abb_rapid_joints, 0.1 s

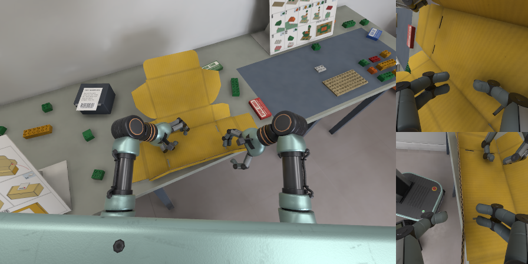R joints -1 0 108 38 -105 -12, 401 -97 46, -2 60 -80, 92 32 22, 46, tips 0 -32 130, 12 31 131, -12 31 131. L joints -4 -6 107 28 -83 -46, 467 78 29, 31 -55 -77, -58 53 -62, 38, tips 0 27 128, 12 -28 131, -12 -28 131. Torso joints 678. Base. Head 2 60. Camera 115 1 683, 50 2 -87, 3 -100 0
T_ROB_R: MoveAbsJ [-0.6,-0.3,108.2,38.1,-105.2,-11.8], vmax, fine, tool0;
T_ROB_R: g_MoveTo 46.0;
T_ROB_R: Set_thumb [0.0,-32.2,129.5];
T_ROB_R: Set_index [11.5,30.6,130.9];
T_ROB_R: Set_middle [-11.5,31.1,130.6];
T_ROB_L: MoveAbsJ [-3.6,-6.5,106.6,28.0,-83.4,-45.9], vmax, fine, tool0;
T_ROB_L: g_MoveTo 37.7;
T_ROB_L: Set_thumb [0.0,26.7,127.7];
T_ROB_L: Set_index [11.5,-28.3,130.8];
T_ROB_L: Set_middle [-11.5,-28.0,130.8];
Set_torso [677.9];
Set_base [0.0,0.0,0.0];
Set_head [1.9,60.0];

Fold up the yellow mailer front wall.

T_ROB_R: MoveAbsJ [-0.6,-0.4,108.4,38.0,-105.4,-11.7], vmax, fine, tool0;
T_ROB_R: g_MoveTo 45.4;
T_ROB_R: Set_thumb [0.0,-32.3,129.4];
T_ROB_R: Set_index [11.5,30.5,131.0];
T_ROB_R: Set_middle [-11.5,31.5,131.2];
T_ROB_L: MoveAbsJ [-3.5,-6.4,106.8,28.0,-83.5,-45.8], vmax, fine, tool0;
T_ROB_L: g_MoveTo 49.7;
T_ROB_L: Set_thumb [0.0,38.9,131.7];
T_ROB_L: Set_index [11.5,-28.0,130.8];
T_ROB_L: Set_middle [-11.5,-28.5,131.1];
Set_torso [677.0];
Set_base [0.1,0.0,0.0];
